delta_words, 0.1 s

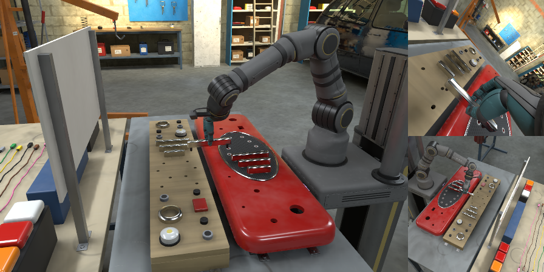R 16 390 838, -1 100 0, -17 0 99, 9, tips 13 28 104, 17 50 105, 3 51 105. Base. Camera 1374, 0 41 91, 100 0 0

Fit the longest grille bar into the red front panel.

R right 71 away 28 tipaway 1 close 9t501512496i500491497m500496498
